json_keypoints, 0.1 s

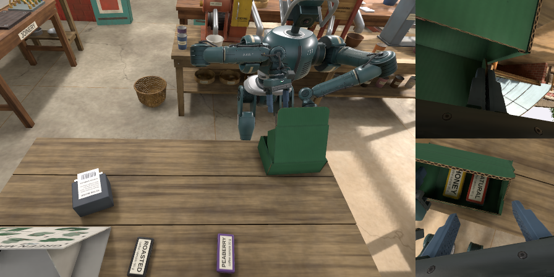R 405 -163 239, 50 11 -86, 40 -91 11, 76. L 481 25 115, 88 4 -48, -7 100 -5, 2. Base. Camera 1101 -560 828, -67 11 -73, 11 99 5
{"right": {"points": [346.0, -176.3, 341.9, 386.3, -118.8, 233.4, 424.6, -206.5, 243.9]}, "left": {"points": [375.1, 19.8, 172.1, 479.7, 35.7, 114.4, 481.3, 13.7, 115.4]}, "base": [0.0, 0.0, 0.000]}

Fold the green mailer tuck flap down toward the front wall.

{"right": {"points": [359.5, -163.7, 381.9, 367.8, -111.9, 263.7, 433.2, -181.2, 277.2]}, "left": {"points": [376.4, 18.3, 170.6, 479.8, 34.4, 110.9, 481.4, 13.3, 111.6]}, "base": [0.1, -0.2, 0.000]}
